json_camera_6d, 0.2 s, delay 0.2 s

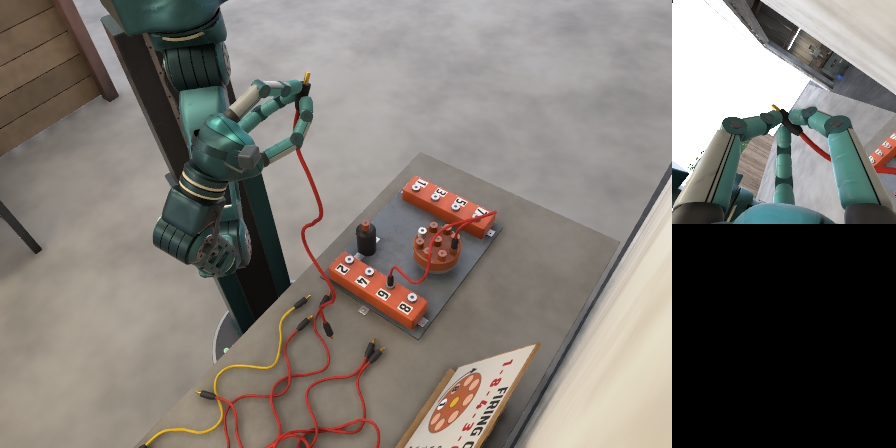R -56 -174 699, 72 -65 24, 21 53 82, 11, tips 0 -12 153, 14 8 152, -12 7 151. Base. Camera 1180, -8 -64 -77
{"arm": {"position": [-0.056, -0.174, 0.699], "rotation": [0.663, 0.541, -0.517, 0.209, 0.529, 0.822], "gripper": 0.011, "thumb": [0.000, -0.012, 0.153], "index": [0.014, 0.008, 0.152], "middle": [-0.012, 0.007, 0.151]}, "base": [0.000, 0.000, 0.000]}

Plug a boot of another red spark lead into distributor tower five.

{"arm": {"position": [-0.055, -0.166, 0.711], "rotation": [0.663, 0.541, -0.517, 0.209, 0.530, 0.822], "gripper": 0.000, "thumb": [0.000, -0.011, 0.153], "index": [0.002, 0.003, 0.146], "middle": [-0.002, 0.002, 0.146]}, "base": [0.000, 0.000, 0.000]}
